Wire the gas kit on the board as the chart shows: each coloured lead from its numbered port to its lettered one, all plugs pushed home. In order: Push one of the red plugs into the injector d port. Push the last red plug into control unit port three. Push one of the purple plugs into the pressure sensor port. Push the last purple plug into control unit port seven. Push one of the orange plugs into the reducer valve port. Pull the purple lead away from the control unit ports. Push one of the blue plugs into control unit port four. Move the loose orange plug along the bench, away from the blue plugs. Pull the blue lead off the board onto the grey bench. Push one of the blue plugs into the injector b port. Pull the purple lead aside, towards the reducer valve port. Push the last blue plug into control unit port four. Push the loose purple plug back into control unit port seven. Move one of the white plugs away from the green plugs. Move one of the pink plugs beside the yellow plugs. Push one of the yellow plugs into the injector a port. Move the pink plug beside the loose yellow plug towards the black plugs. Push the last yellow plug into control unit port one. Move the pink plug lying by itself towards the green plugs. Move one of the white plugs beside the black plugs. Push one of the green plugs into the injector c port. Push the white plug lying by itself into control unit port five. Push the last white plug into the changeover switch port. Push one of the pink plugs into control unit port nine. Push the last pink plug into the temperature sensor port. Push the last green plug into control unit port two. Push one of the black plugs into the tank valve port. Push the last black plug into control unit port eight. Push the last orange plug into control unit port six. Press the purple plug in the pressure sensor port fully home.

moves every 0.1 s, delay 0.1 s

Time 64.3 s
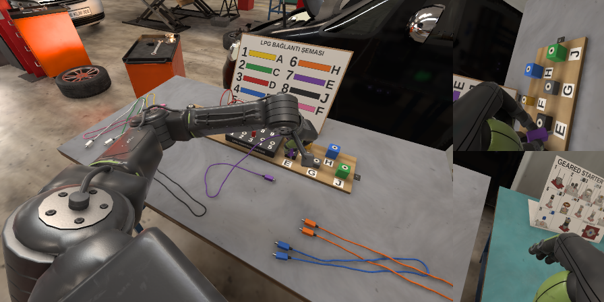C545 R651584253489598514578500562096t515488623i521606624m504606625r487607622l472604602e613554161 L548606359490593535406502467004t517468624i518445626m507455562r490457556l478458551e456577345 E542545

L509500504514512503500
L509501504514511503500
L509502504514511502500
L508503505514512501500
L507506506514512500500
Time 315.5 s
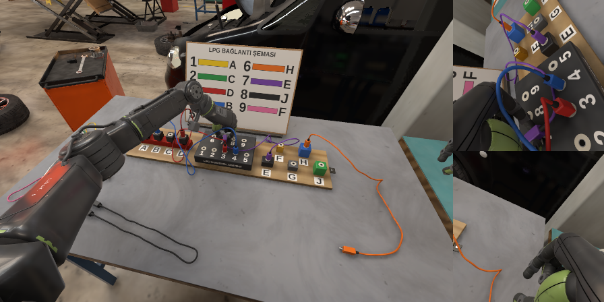C545 R619584325484599507537500593011t515529625i515565625m506544574r490540566l478539559e633548224 L498622390499597523400499499004t515467624i515440626m506456574r490460566l478461559e432574321 E512545

Lt501489497i502513496m500500499r500499499
Lt503477491i505525490m500500497r500500497l501500498
Lt504467485i507533483
Lt504470488i506529486m500500497r500500497l501499497
Lt504468486i506532484m500500497r500500497
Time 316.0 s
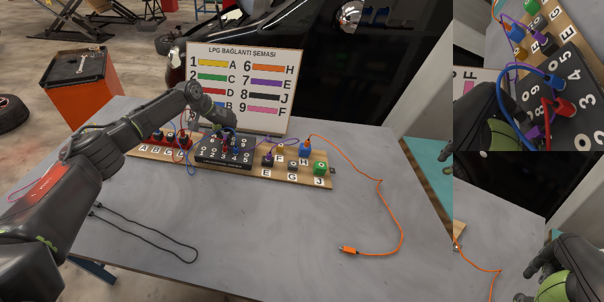C545 R619584325484599507537500593011t515529625i515565625m506544574r490540566l478539559e633548224 L498622391499597523400499499001t515465624i516442626m507456571r490460563l479461557e432574321 E512545

Lm500500497l501500498
L499500499m500500497r500500497l500500498
Lm500500497l500500498
L499496499
L499493498500499500500i506533483m500500497r500499497l500499498
